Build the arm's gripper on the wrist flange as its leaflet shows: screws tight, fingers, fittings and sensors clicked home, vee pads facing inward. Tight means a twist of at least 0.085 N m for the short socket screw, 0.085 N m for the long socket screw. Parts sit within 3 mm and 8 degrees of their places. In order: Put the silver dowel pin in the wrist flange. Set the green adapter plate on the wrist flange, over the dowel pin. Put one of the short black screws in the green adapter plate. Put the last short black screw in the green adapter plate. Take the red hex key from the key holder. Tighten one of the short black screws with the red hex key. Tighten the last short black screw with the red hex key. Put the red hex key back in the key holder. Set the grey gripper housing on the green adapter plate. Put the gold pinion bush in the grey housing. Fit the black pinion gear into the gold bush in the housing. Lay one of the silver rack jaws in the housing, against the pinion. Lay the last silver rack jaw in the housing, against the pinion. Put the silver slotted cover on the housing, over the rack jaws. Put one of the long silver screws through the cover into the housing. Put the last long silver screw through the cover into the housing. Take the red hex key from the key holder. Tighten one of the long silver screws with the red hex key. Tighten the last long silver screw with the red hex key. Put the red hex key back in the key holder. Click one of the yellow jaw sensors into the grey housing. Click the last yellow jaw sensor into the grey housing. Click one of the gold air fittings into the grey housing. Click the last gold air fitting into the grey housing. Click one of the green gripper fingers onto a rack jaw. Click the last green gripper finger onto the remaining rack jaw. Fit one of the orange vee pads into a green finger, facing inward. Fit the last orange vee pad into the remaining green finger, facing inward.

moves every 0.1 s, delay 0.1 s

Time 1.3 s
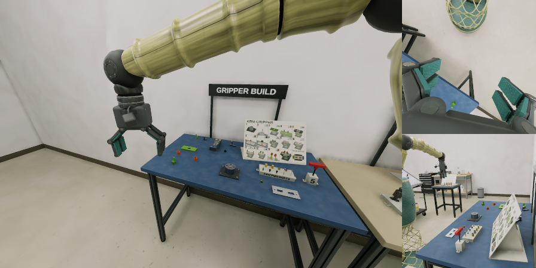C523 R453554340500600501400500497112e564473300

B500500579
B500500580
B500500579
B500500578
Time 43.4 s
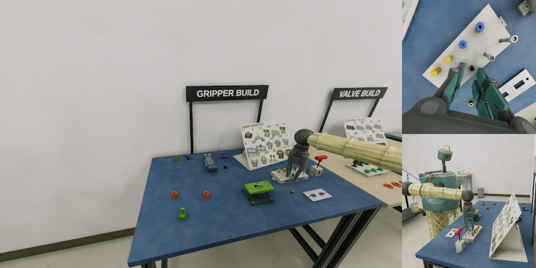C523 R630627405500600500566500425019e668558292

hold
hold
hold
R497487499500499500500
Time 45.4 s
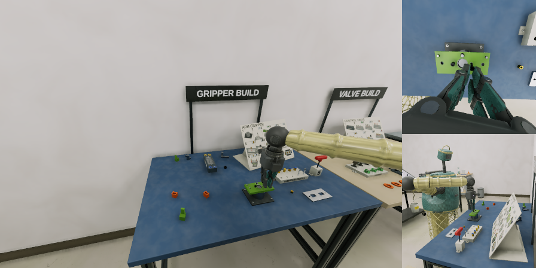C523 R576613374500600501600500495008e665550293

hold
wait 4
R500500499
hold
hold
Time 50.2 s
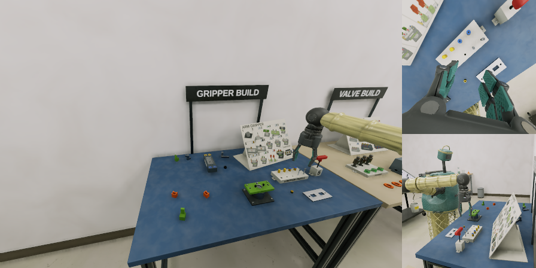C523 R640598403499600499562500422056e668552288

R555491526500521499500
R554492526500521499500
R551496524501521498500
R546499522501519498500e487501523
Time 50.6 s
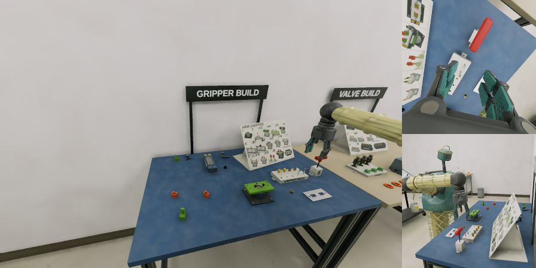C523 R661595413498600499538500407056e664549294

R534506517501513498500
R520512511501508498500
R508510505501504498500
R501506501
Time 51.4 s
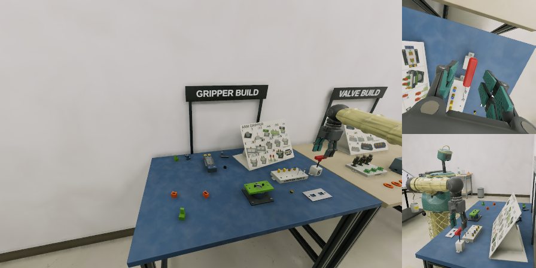C523 R676600421500600500516500401056e658550302

hold
hold
hold
hold
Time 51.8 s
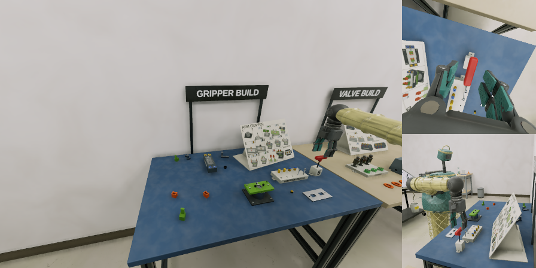C523 R677600421500600500516500401056e659551302

R502500499
hold
hold
hold
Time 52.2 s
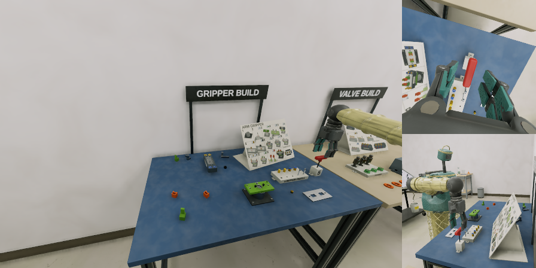C523 R678600421500600500516500401056e659551302

hold
hold
R498498499
R498498499
R498499500
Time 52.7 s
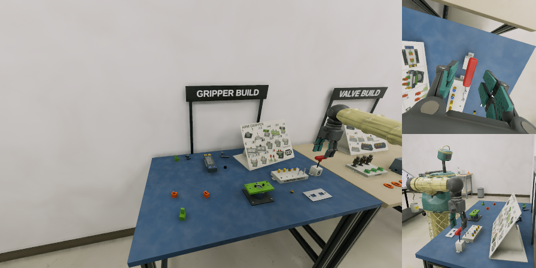C523 R677600421500600500516500401056e659551302

hold
hold
R500499499
R499503499500499500484
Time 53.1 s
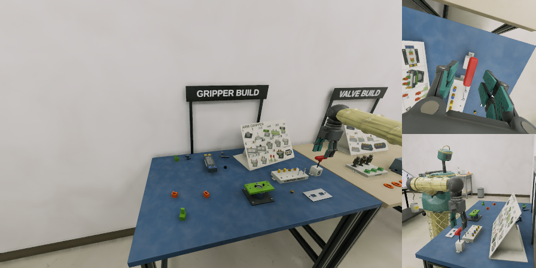C523 R677600421500600500516500401056e659551302

R498512499500497500500
R498518500500496500500
R499518500
R499514499
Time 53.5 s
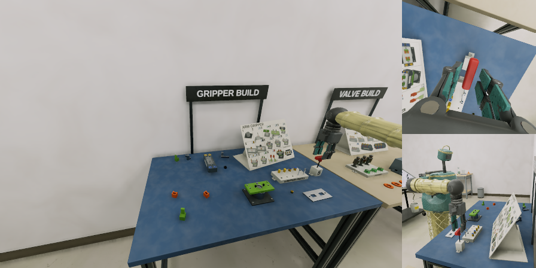C523 R677606421500600500520500402040e660553302

R499508498
R499503499
hold
hold
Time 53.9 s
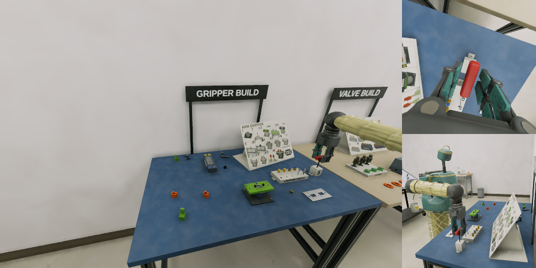C523 R677609421500600500520500402040e660554301

R498498500500500500460
hold
hold
hold
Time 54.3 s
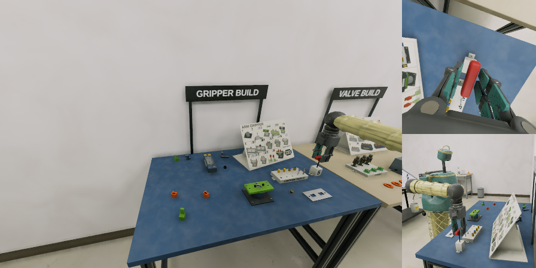C523 R676609421500600500520500402026e660553302

R498500500
hold
hold
hold
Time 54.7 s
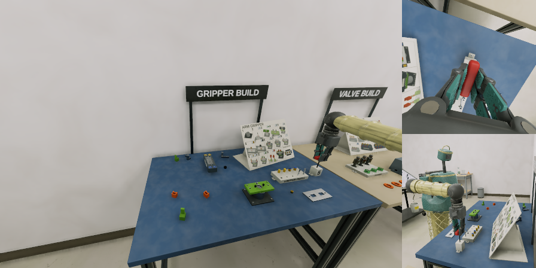C523 R677609421500600500520500402019e661553302

R499487500501500500500
R499474500e499495500
R498465500
R494463499500498500500
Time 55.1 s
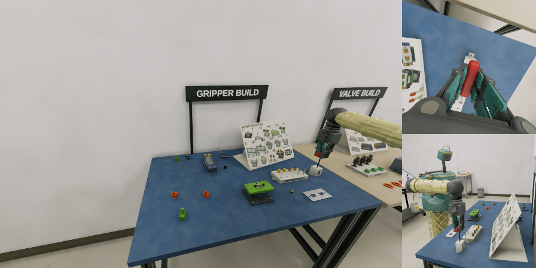C523 R676600421500600500520500402019e659551302

R479463492500490500500
R462466484500481500500
R451475478500475500500e511496480
R443484477500471500500e512501481
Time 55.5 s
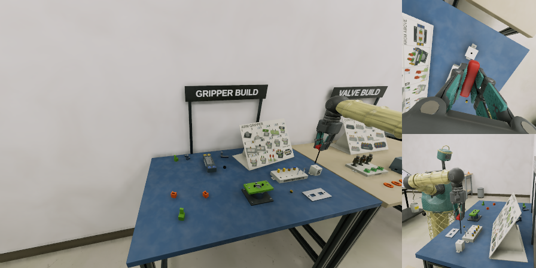C523 R665588416500600501539500408019e659546298

R440493476499470501500e510502484
R441496476499470501500e508503487
R443499476499470501500e506503490
R443499476499469502500e504502493
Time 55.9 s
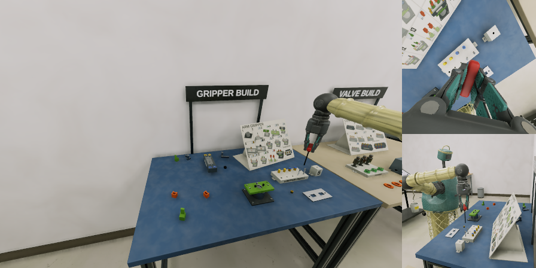C523 R637584404502600501579499439019e666546289

R444500476499469502500e502501497
R443500476499469501500e500498499
R441498476499469501500e498497502
R440497476499470501500e496496505
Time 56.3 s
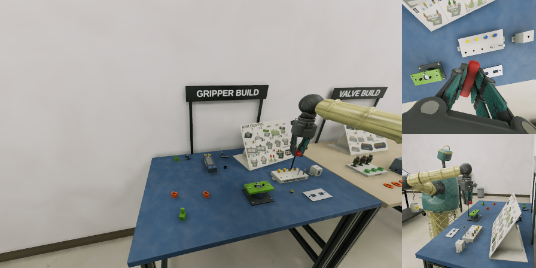C523 R612584394501600501598499482019e666546288

R441500476499470501500e495495507
R441502476499469501500e493494510
R444504477499470501500
R449508479499474501500
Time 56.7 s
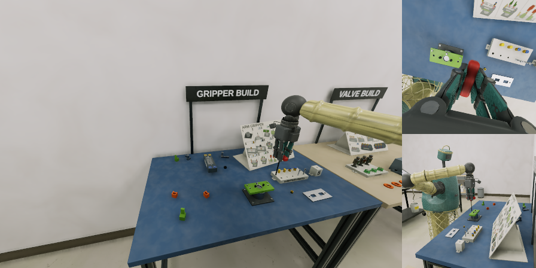C523 R587585383501600501596499528019e663543292

R464513486499482501500
R479517492499489501500
R491514496499495502500
R497509499
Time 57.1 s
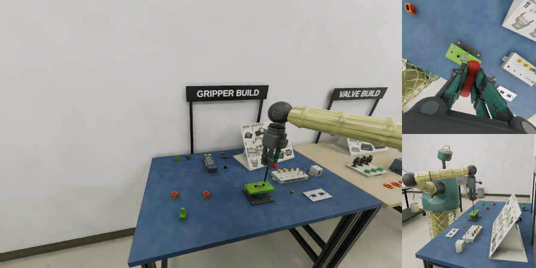C523 R577590379501600500589500545019e661542294

hold
hold
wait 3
R500500499
hold
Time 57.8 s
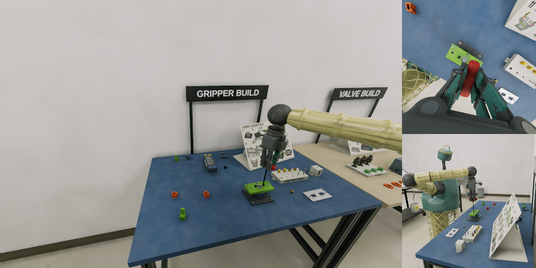C523 R576592379499600500589501545019e661543295

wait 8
R500500500
hold
hold
hold
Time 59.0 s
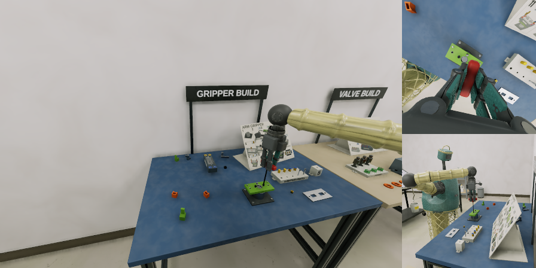C523 R577592379499600500589501545019e662543294

R499499501
R500500501
R500501501
R500502500
R499503500
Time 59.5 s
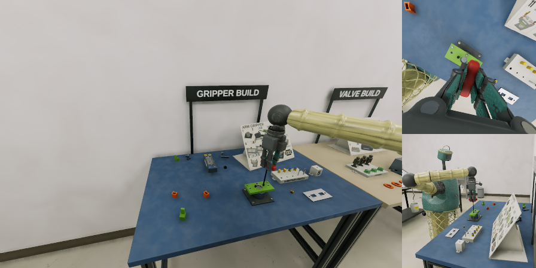C523 R577592380499600500589501545019e661543295

R500504499
R499504500
R499504500500500500500
hold
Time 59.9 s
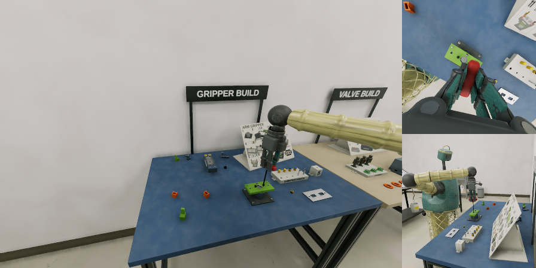C523 R577593380500600500589500545019e661543295

hold
R500501500
R500499501e501504501
R500498500
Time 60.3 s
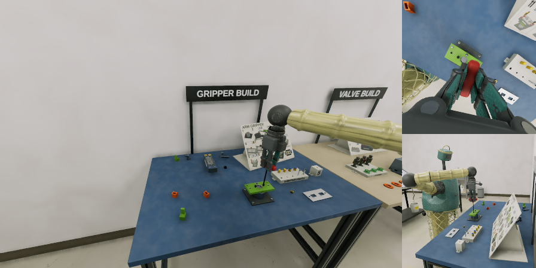C523 R577592380500600500589500545019e662544295

hold
hold
hold
R500499500
hold
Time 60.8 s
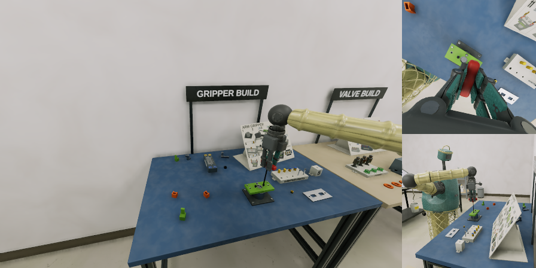C523 R577592379500600500589500545019e662544295

hold
R499499500
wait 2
R499500499
R499501499
R499502499
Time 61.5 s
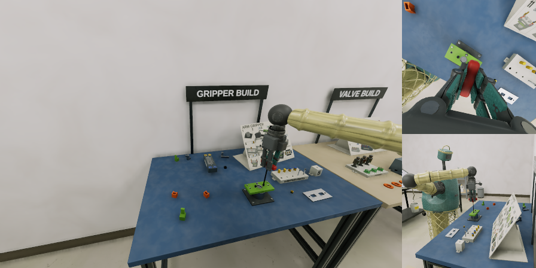C523 R577592379500600500589500545019e662544295

R498502500
R498502500
hold
hold
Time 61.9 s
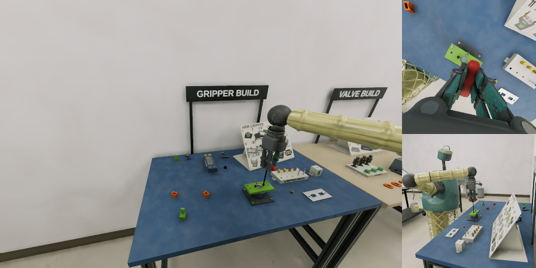C523 R577593379500600500589500545019e662544295

hold
R500502500500512500500
R500503500500527500500
R500502500501538500500
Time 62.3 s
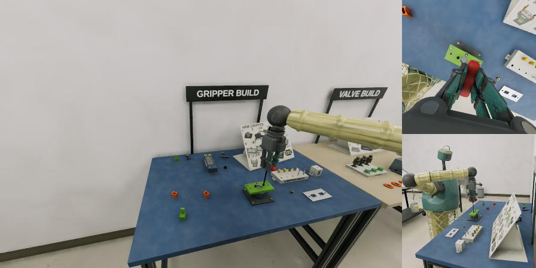C523 R577593379500600499596501527019e662543294

R499500500501546499500e499495498
R499500500500549499500
R500500500500550499500
R500500499500550499500e499493497
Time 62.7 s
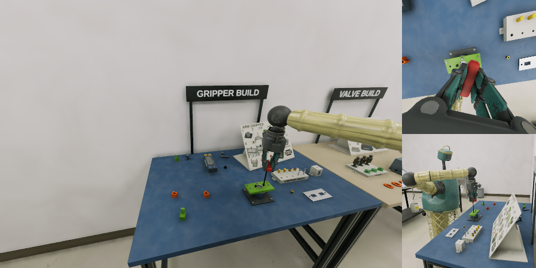C523 R577593379499600500594500465019e661541294

R500500499500551498500
R500500500500552499500e497492499
R500500500499552498500
R500500500499551498500
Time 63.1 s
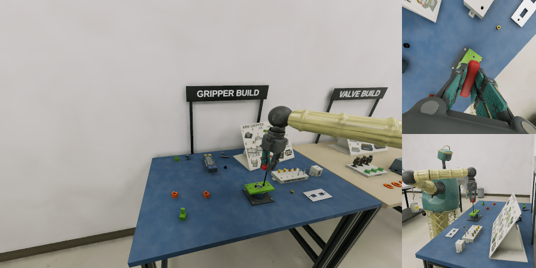C523 R577594379499600501540501409019e661538292

R499500500499551498500e495490500
R500500499499552498500
R500500499499553499500
R500500499499552499500e495488498
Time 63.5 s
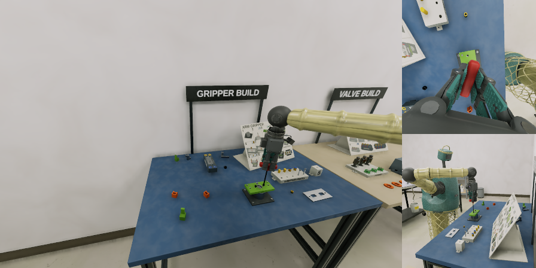C523 R577594379499600501454500411019e658532291

R499500500499551499500
R499500500498552499500e493487500
R499500500499552499500
R499500499499551499500e493487498
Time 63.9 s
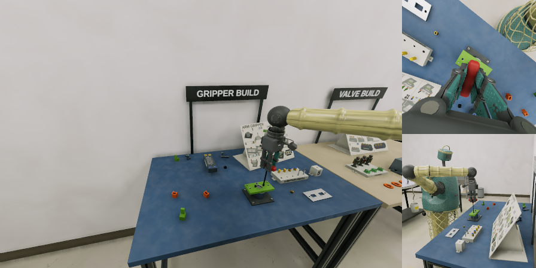C523 R577594380500600500408500462019e657528290

R499500500499552500500
R499500500499552500500e493486497
R499500499499552500500
R499500499500551500500e492485496
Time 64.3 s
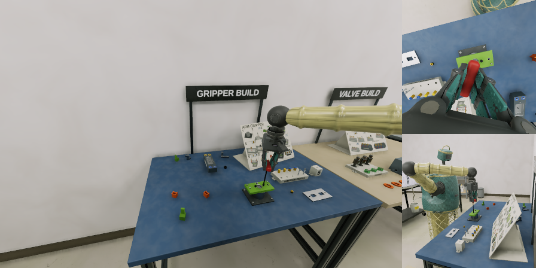C523 R577594380500600500408500539019e654521289

R499500500500551500500
R499500500499552500500e490483497
R499500500500553500500
R499500500500554500500e487480495
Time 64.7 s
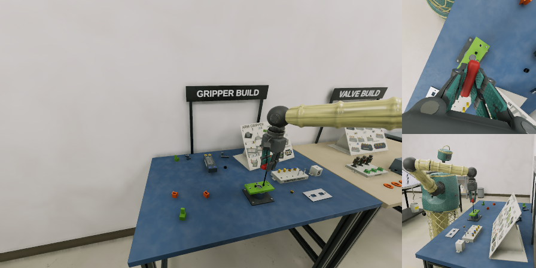C523 R577594380500600500473500596019e648511286

R499500500500549500500
R499500500500541500500e488484495
R499500500501526500500
R499500500501510500500
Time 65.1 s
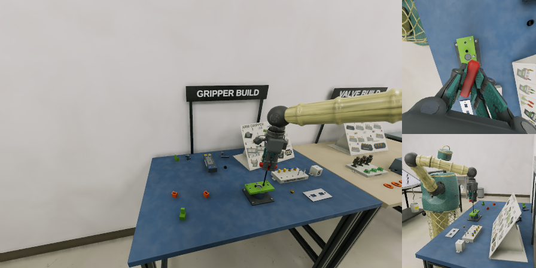C523 R577594379500600500533500594019e643504284

hold
hold
R500497500500496501500
R500495500501491501500
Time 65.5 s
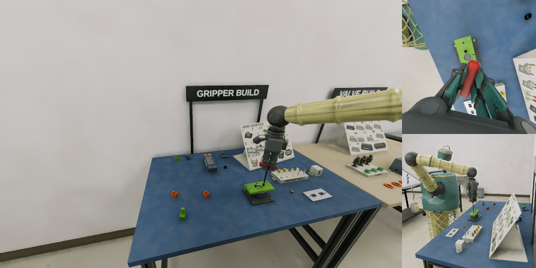C523 R577593379500600499532501595019e642504284

R500494500501483500500e508509500
R499496500500473500500e511513503
R499499500499461500500e512517505
R499500501500451500500
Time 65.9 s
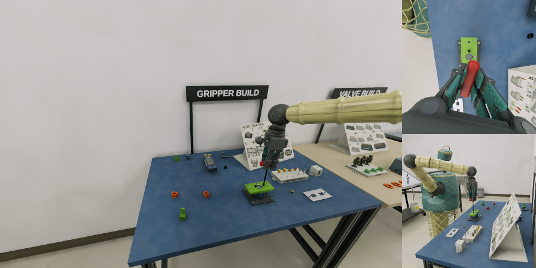C523 R577592379500600500491500600019e647509285

R500500500500448501500e513521506
R499500500500448501500
R499501500500449500500e511519506
R499500500500448500500
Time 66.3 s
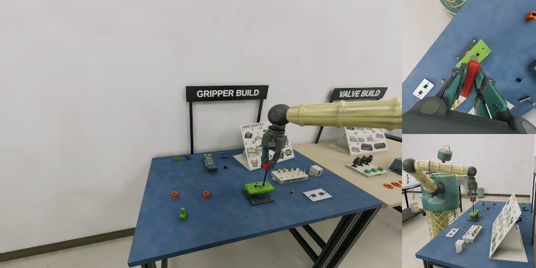C523 R577592380500600500429500570019e651516287

R499499500500448501500e508517505
R499499500500449501500
R498500500500449500500e506515505
R498500500500448500500
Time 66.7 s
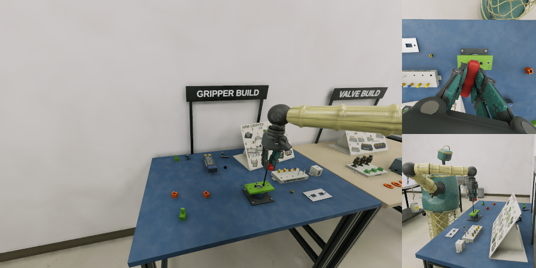C523 R576592380500600500401500489019e655525290

R498500500500448500500e506513504
R499499499500449501500
R500500499500449501500e506513502
R499500499500448500500
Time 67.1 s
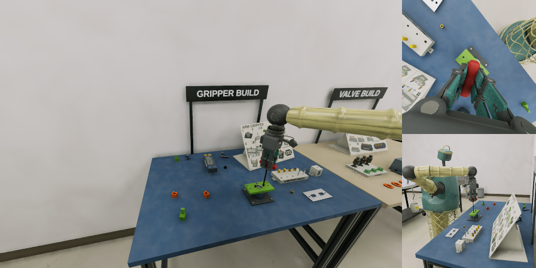C523 R576592380500600500431500428019e657529291

R499500499500448500500e504512503
R499499499500448501500
R500500499500448501500
R499500500500448501500e504510503
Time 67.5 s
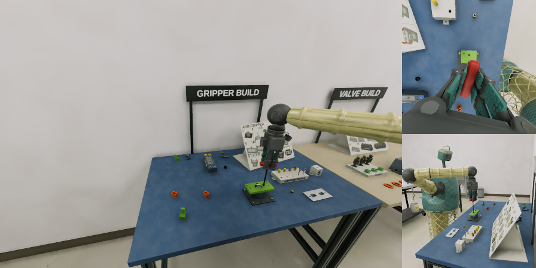C523 R576592379500600500513500401019e659534292

R499500500500448500500
R500500500500448500500e504510502
R501499498500449501500
R500499499500450501500
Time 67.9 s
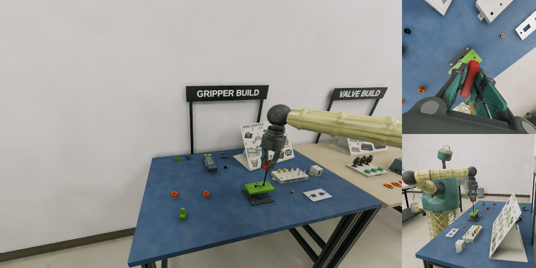C523 R577592379500600500574500432019e660538293

R500500500501449501500e503510502
R499500500500451500500
R499500500500456500500
R499499500500463501500e502507501
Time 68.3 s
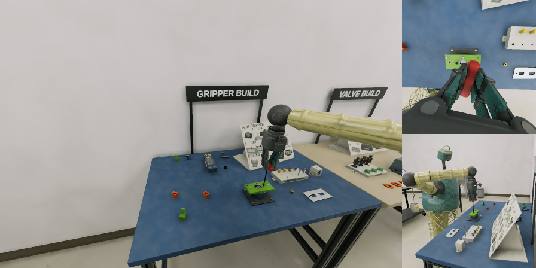C523 R577592379500600500600500501019e661542294

R500499499500477501500
hold
hold
R498499500500500499500
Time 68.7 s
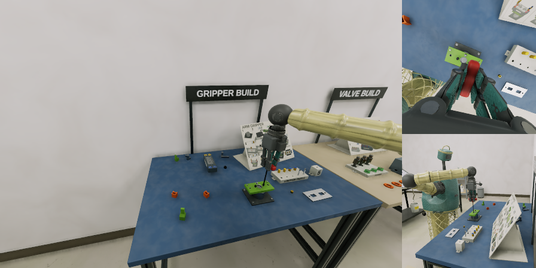C523 R577592379499600500596501529019e662544294

hold
hold
R501502499
R501503499
